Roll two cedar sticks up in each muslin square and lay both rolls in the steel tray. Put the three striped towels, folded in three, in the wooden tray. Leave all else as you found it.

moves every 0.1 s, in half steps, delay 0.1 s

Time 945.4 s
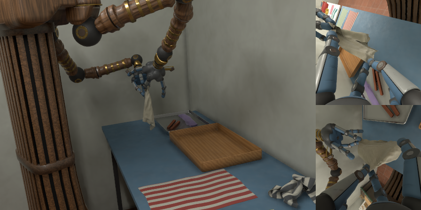C515 R474594711459569559456542420000t500494682i616500677m498512684r384500677e525476595 L468616755517567428402515491000t500510682i623500675m500493682r384500677e354582787

hold
hold
hold
hold
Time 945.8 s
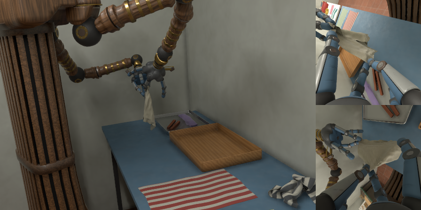C515 R474594711459569559456542420000t500494682i616500677m498512684r384500677e525476595 L468616755517567428402515491000t500510682i623500675m500493682r384500677e354582787

R497500497502494494500 L497496497503502500500
R495502496503488490500 L496496499504502498500
R495504496504486485500 L496496499506502499500
R498504496505484481500 L496494499506502499500
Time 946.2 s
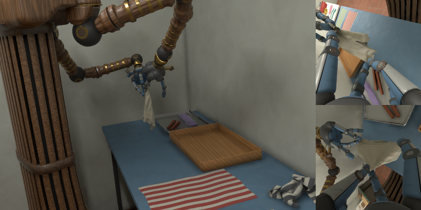C515 R474595711459571558466547419000t500494682i616500677m498512684r384500677e525474597 L468616755516569430401515492000t500510682i623500675m500493682r384500677e354582788

R498504493505482478500 L494492498506502499500
R497504495505480478500 L494492498506502499500
R497504495506480479500 L496492499506502499500
R498506493505482478500 L496492499506502499500
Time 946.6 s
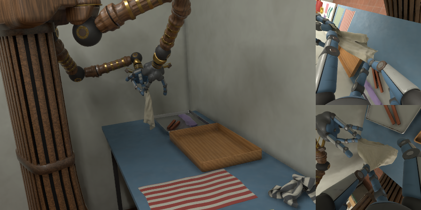C515 R474596710462574555484553417000t500495682i616500677m498512684r384500677e523468602 L467615755516572432401516494000t500510682i623500675m500493682r384500677e354580789

R499506494505482478500 L494492498506502499500
R498504496505482478500 L494494498506500499500
R497504495505482481500 L494492498506500499500
R498504493505480481500 L494490498506502499500e506484512
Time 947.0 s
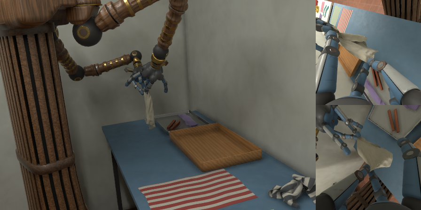C515 R474598709467578553507558419000t500495682i616500677m497512684r384500677e520461610 L466613755515575436401517496000t500510682i623500675m500493682r384500677e353579790

R498506493505482478500 L497492497507502501500
R498506493505482478500 L495492496506502499500
R497504495503482480500 L494492498506502499500
R497504495501482483500e492490527 L495492496
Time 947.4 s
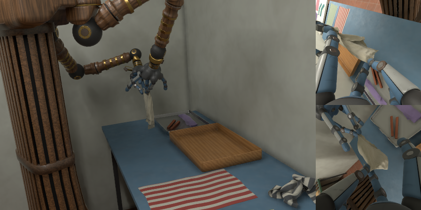C515 R474599708472580552526559423000t500495682i616500677m497512684r384500677e516454620 L466612755514577438401517498000t500510682i623500675m500493682r384500677e353577792

R497504495501482486500 L495494496503502500500
R498504493502484488500e502506504 L498494496503502500500
R499504494500486487500e503506503 L498494496504500501500
R498502496500486487500 L498494496504500501500
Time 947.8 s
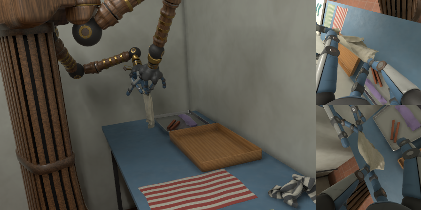C515 R474601707474583550541556428000t500495682i616500677m497512684r384500677e515454621 L465611755514579440401517499000t500510682i623500675m500493682r384500677e353576792

R498502496500484487500e501504506 L497494497503502500500
R498502496502484488500 L495496496503502500500
R498502496502484488500e502504504 L498496496
R498502496500484487500e501502508 L498494496504500498500
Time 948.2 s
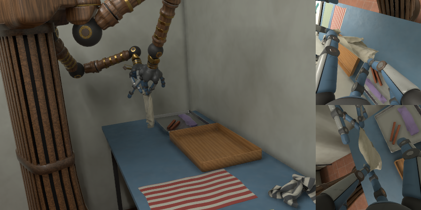C515 R474601706476585547554552434000t500495682i616500677m497512684r384500677e515454622 L465610755513581442401516501000t500510682i623500675m500493682r384500677e354575793

R498504496500482487500e500502510 L495494496504502498500
R499504494501478483500e498502512 L495492496504502501500
R499504494501476480500e499500514 L497492495506502499500
R497504495502472478500e498500519 L497492495506502499500
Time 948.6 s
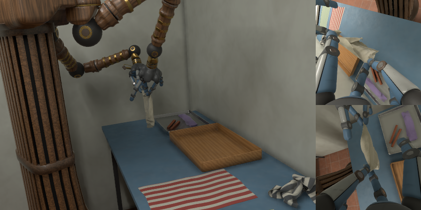C515 R474603705480588544571544445000t500495682i616500677m497512684r384500677e515454623 L465609754513583445402517503000t500509682i623500675m500493682r384500677e354574794

R497506495502472478500e497500520 L495492493506502499500
R498506493500472477500e495498522 L496490492506502499500
R498506493500472477500 L496490492506502499500
R498506493500472477500e494498523 L496490492506502499500
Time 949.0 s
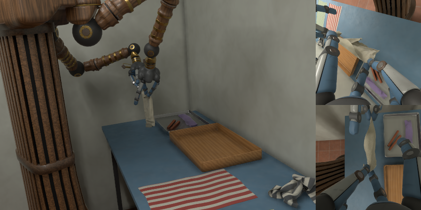C515 R474604705485590541586532461000t500495682i616500677m497512684r384500677e515454626 L464607753512585448402517504000t500509682i623500675m500493682r384500677e354573795

R498506493501474480500 L496492492506500499500
R498504493500480484500 L497494495504500501500
R499502494500488490500 L497494497503502500500
R498500496501494496500
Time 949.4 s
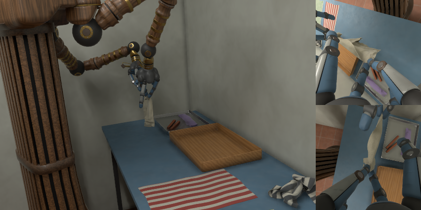C515 R475605704490592539595520478000t500495682i616500677m497512684r384500677e514454629 L463606752512587451402517506000t500509682i623500675m500493682r384500677e354571795

L500498497
hold
hold
hold
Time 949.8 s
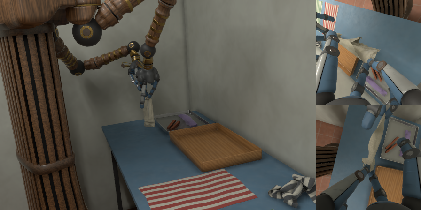C515 R475606703490591539596519479000t500495682i616500677m497512684r384500677e514454629 L464606752512587452402517506000t500509682i623500675m500493682r384500677e354571795

hold
hold
hold
hold
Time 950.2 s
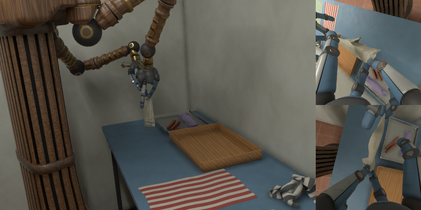C515 R475606703490592539596519479000t500495682i616500677m497512684r384500677e514454629 L464606752512587452402517506000t500509682i623500675m500493682r384500677e354571795

hold
hold
hold
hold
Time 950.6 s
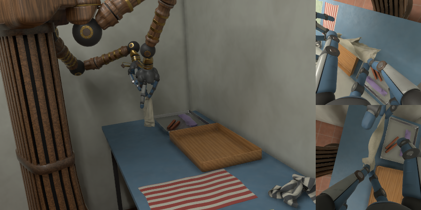C515 R475606703490591539596519479000t500495682i616500677m497512684r384500677e514454629 L464606752512587452402517506000t500509682i623500675m500493682r384500677e354572795

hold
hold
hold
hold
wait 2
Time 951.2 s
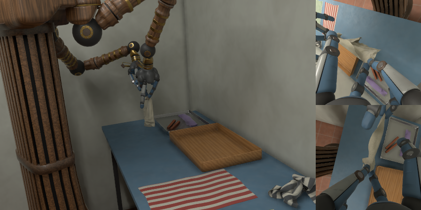C515 R475606703490591539596519479000t500495682i616500677m497512684r384500677e514454629 L464606752512587452402517506000t500509682i623500675m500493682r384500677e354572795

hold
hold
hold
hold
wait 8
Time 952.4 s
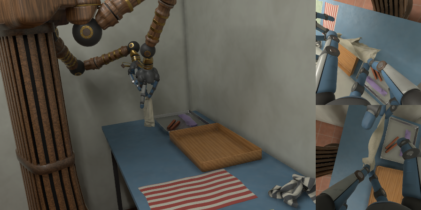C515 R475606703490591539596519479000t500495681i616500677m497512684r384500677e514454629 L464606752512587452402517506000t500509682i623500675m500493682r384500677e354572795

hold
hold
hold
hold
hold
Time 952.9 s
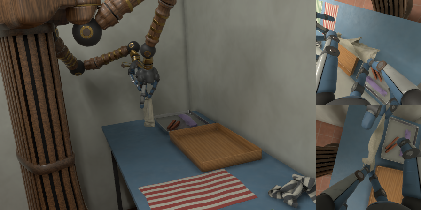C515 R475606703490591539596519479000t500495681i616500677m497512684r384500677e514454629 L464606752512587452402517506000t500509682i623500675m500493682r384500677e354571795

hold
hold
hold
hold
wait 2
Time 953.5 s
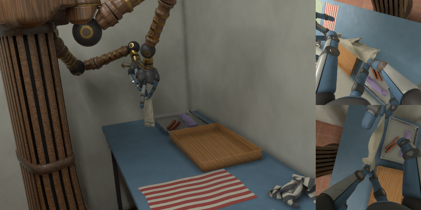C515 R475606703490591539596519479000t500495681i616500677m497512684r384500677e514454629 L464606752512587452402517506000t500509682i623500675m500493682r384500677e354571795

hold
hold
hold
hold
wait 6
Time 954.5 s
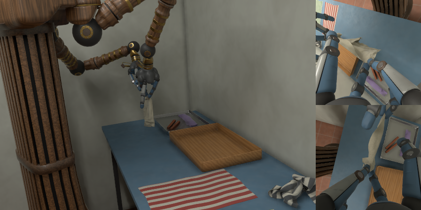C515 R475606703490591539596519479000t500495681i616500677m497512684r384500677e514454629 L464606752512587452402517506000t500509682i623500675m500493682r384500677e354571795

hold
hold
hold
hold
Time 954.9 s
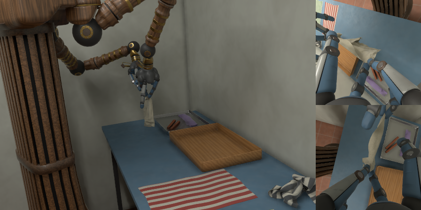C515 R475606703490591539596519479000t500495681i616500677m497512684r384500677e514454629 L464606752512587452402517506000t500509682i623500675m500493682r384500677e354572795

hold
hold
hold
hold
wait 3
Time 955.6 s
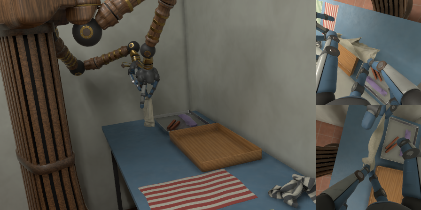C515 R475606703490592539596519479000t500495681i616500677m497512684r384500677e514454629 L464606752512587452402517506000t500509682i623500675m500493682r384500677e354571795

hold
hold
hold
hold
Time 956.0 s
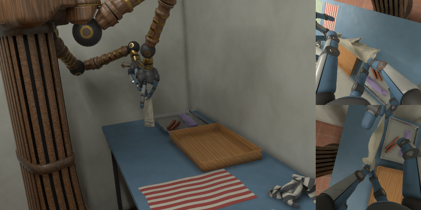C515 R475606703490591539596519479000t500495681i616500677m497512684r384500677e514454629 L464606752512587452402517506000t500509682i623500675m500493682r384500677e354572795

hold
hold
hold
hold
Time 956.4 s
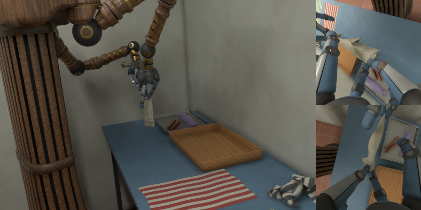C515 R475606703490591539596519479000t500495681i616500677m497512684r384500677e514454629 L464606752512587452402517506000t500509682i623500675m500493682r384500677e354571795

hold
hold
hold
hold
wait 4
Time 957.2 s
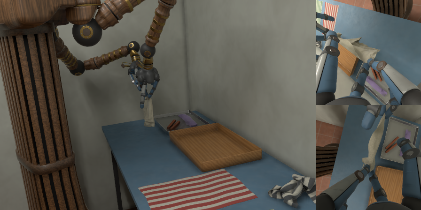C515 R475606703490591539596519479000t500495681i616500677m497512684r384500677e514454629 L464606752512587452402517506000t500509682i623500675m500493682r384500677e354571795

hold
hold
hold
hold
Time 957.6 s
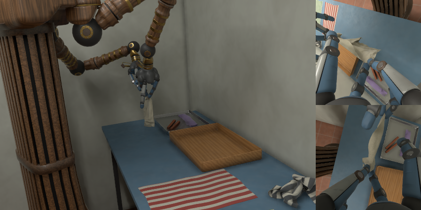C515 R475606703490591539596519479000t500495681i616500677m497512684r384500677e514454629 L464606752512587452402517506000t500509682i623500675m500493682r384500677e354572795

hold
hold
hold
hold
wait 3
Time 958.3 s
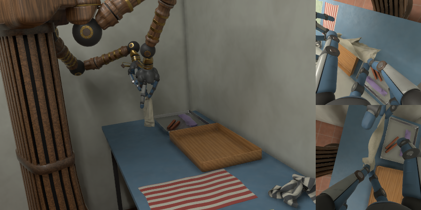C515 R475606703490591539596519479000t500495681i616500677m497512684r384500677e514454629 L464606752512587452402517506000t500509682i623500675m500493682r384500677e354571795

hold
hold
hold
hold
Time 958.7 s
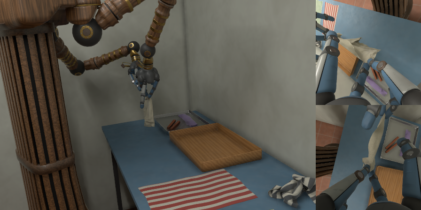C515 R475606703490592539596519479000t500495681i616500677m497512684r384500677e514454629 L464606752512587452402517506000t500509682i623500675m500493682r384500677e354571795

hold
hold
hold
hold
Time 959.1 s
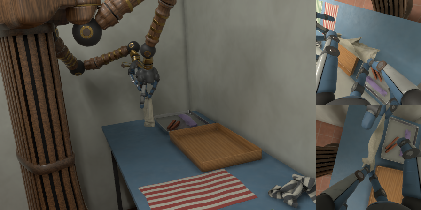C515 R475606703490592539596519479000t500495681i616500677m497512684r384500677e514454629 L464606752512587452402517506000t500509682i623500675m500493682r384500677e354572795

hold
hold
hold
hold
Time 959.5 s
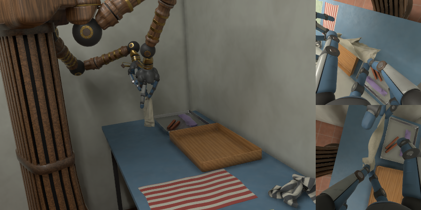C515 R475606703490591539596519479000t500495681i616500677m497512684r384500677e514454629 L464606752512587452402517506000t500509682i623500675m500493682r384500677e354571795

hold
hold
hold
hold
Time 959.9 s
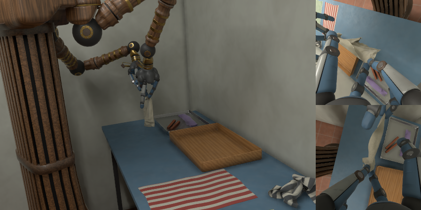C515 R475606703490592539596519479000t500495681i616500677m497512684r384500677e514454629 L464606752512587452402517506000t500509682i623500675m500493682r384500677e354571795

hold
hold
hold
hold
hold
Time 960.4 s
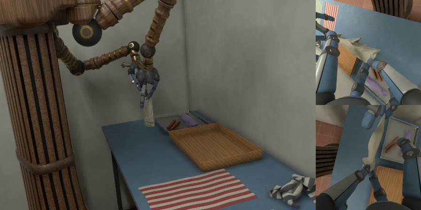C515 R475606703490591539596519479000t500495681i616500677m497512684r384500677e514454629 L464606752512587452402517506000t500509682i623500675m500493682r384500677e354572795

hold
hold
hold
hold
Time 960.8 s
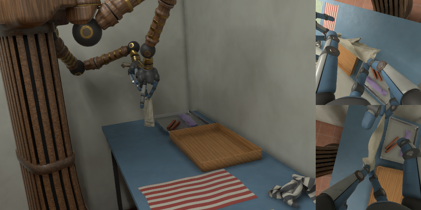C515 R475606703490591539596519479000t500495681i616500677m497512684r384500677e514454629 L464606752512587452402517506000t500509682i623500675m500493682r384500677e354571795

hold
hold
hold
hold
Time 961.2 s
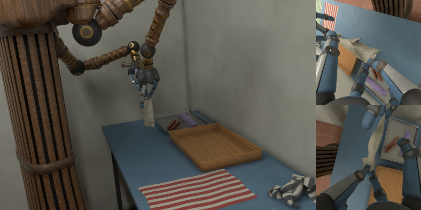C515 R475606703490591539596519479000t500495681i616500677m497512684r384500677e514454629 L464606752512587452402517506000t500509682i623500675m500493682r384500677e354571795

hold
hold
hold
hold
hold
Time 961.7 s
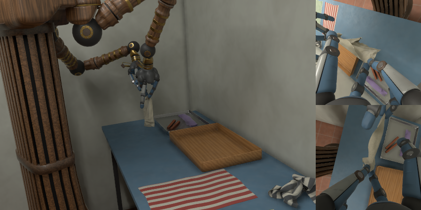C515 R475606703490592539596519479000t500495681i616500677m497512684r384500677e514454629 L464606752512587452402517506000t500509682i623500675m500493682r384500677e354572795

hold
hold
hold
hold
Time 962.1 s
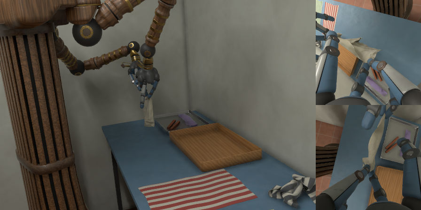C515 R475606703490591539596519479000t500495681i616500677m497512684r384500677e514454629 L464606752512587452402517506000t500509682i623500675m500493682r384500677e354571795

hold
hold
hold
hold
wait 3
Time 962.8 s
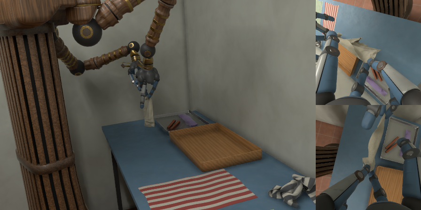C515 R475606703490591539596519479000t500495681i616500677m497512684r384500677e514454629 L464606752512587452402517506000t500509682i623500675m500493682r384500677e354572795

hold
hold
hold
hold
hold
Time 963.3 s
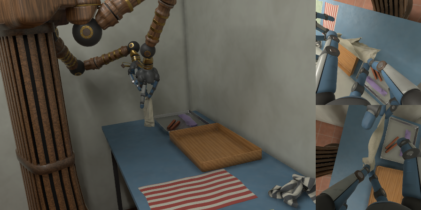C515 R475606703490592539596519479000t500495681i616500677m497512684r384500677e514454629 L464606752512587452402517506000t500509682i623500675m500493682r384500677e354572795

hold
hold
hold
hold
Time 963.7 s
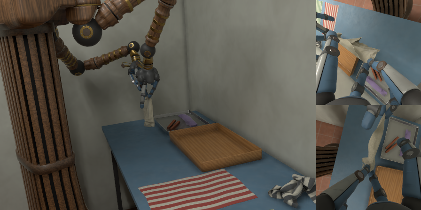C515 R475606703490592539596519479000t500495681i616500677m497512684r384500677e514454629 L464606752512587452402517506000t500509682i623500675m500493682r384500677e354572795

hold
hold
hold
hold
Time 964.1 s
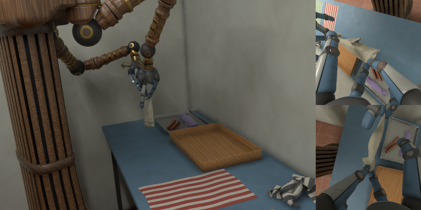C515 R475606703490592539596519479000t500495681i616500677m497512684r384500677e514454629 L464606752512587452402517506000t500509682i623500675m500493682r384500677e354571795

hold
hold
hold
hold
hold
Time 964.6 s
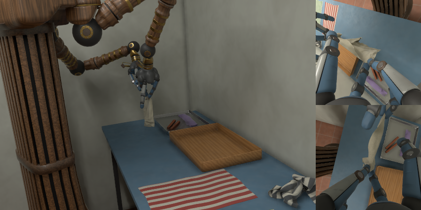C515 R475606703490591539596519479000t500495681i616500677m497512684r384500677e514454629 L464606752512587452402517506000t500509682i623500675m500493682r384500677e354572795

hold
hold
R497506500500502500500
R497512500499506502500
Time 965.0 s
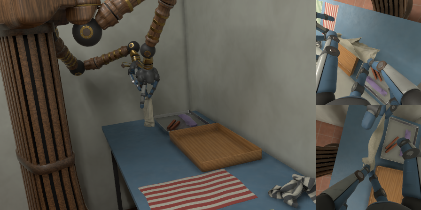C515 R474606704491592539596519478000t500495681i616500677m497512684r384500677e514455630 L463606752512587452402517506000t500509682i623500675m500493682r384500677e354571795

R497520503499512504500e519534502
R499526504501514506500e525544497
R499528504499514507500e522544498
R497526503498514506500
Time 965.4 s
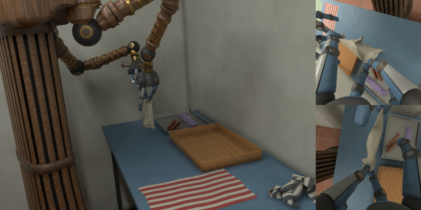C515 R474612705490591539592523469000t500495681i616500677m497512684r384500677e519463629 L464606752512587452402517506000t500509682i623500675m500493682r384500677e354572795

R495526503498516506500
R496526505499516504500
R498528506501514506500
R498528506499514507500
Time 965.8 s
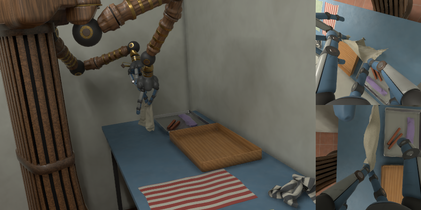C515 R474619707490591539586528457000t500495681i616500677m497512684r384500677e523473628 L463606752512587452402517506000t500509682i623500675m500493682r384500677e354572795

R497526503498516506500
R497524503499514504500
R497520503499512504500
R497514500500508503500
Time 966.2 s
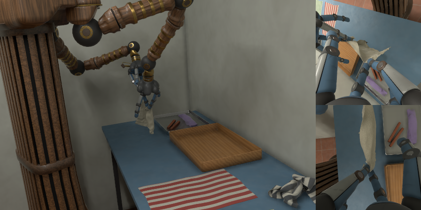C515 R474624708491592539580530449000t500495681i616500677m497512684r384500677e525481628 L464606752512587452402517506000t500509682i623500675m500493682r384500677e354572795

R497508500502504501500
R498502499500502500500
hold
hold
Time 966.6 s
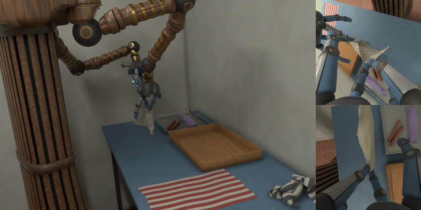C515 R474625708491592539579531447000t500495681i616500677m497512684r384500677e526483628 L464606752512587452402517506000t500509682i623500675m500493682r384500677e354572795

hold
hold
hold
hold
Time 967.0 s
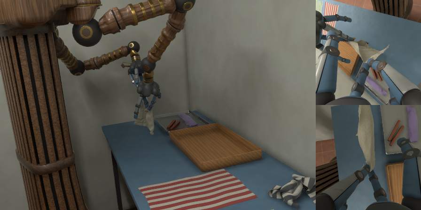C515 R474625708491592539579531447000t500495681i616500677m497512684r384500677e526483628 L464606752512587452402517506000t500509682i623500675m500493682r384500677e354572795

hold
hold
hold
hold
hold
